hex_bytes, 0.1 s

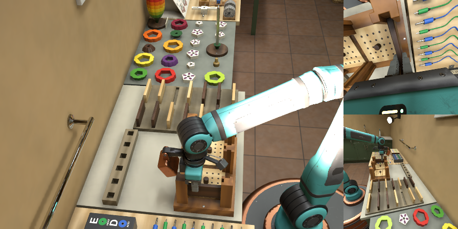R 27 1018 805, 1 100 0, -15 0 -99, 11. Camera 1928, -3 66 75, 100 5 0

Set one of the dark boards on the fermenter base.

7FF800853800800800FEE
